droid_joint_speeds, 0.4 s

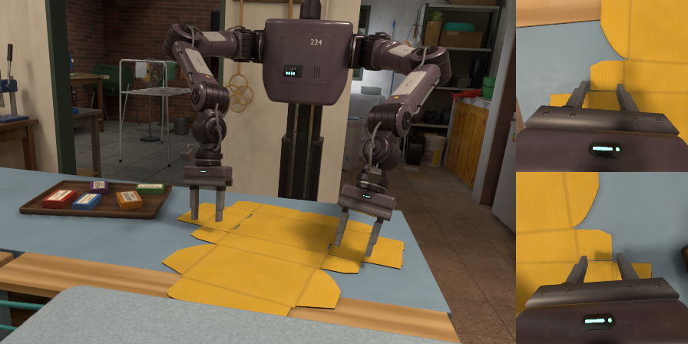R joints 89 25 -119 70 -48 1 -32, 629 -162 837, 25 7 -97, -16 -98 -12, 55. L joints 83 28 -113 59 -39 4 -66, 692 185 838, 38 -19 -91, -23 -97 11, 55. Torso joints 755. Base. Camera 1494 118 1200, -95 -18 -26, -20 98 6

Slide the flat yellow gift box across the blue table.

[-0.09, -0.04, -0.02, -0.10, 0.07, -0.01, -0.03, 0.50, -0.10, -0.04, -0.01, -0.09, 0.11, -0.01, -0.03, 0.50, 0.000, 0.000, 0.000, 0.000]
